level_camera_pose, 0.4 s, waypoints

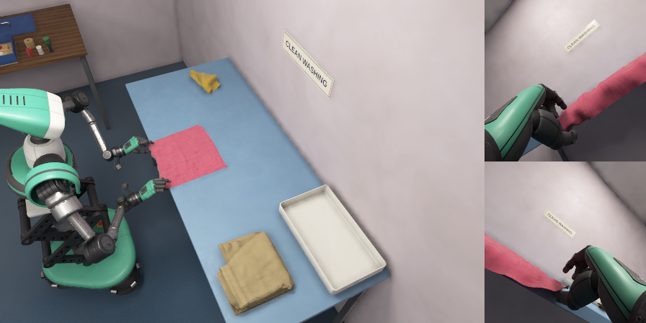R -342 1502 1073, 83 41 38, 38 -91 17, 20, tips 15 23 124, 15 72 125, 7 44 74, -10 40 66, -21 39 59. L -475 1529 1347, 77 53 36, -48 85 -22, 28, tips 14 -17 125, 15 -77 126, 6 -43 74, -10 -40 66, -21 -39 60. Base. Camera 2320, 2 77 63, 100 -2 0
R415875518583541538538409517020t500500500i500500500m500500500r500500500l500500500 L381882587577553536452585478028t500500500i500500500m500500500r500500500l500500500 B500500500

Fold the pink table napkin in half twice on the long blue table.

R414875518 L381883587577553536452585478029i500501500l500500499
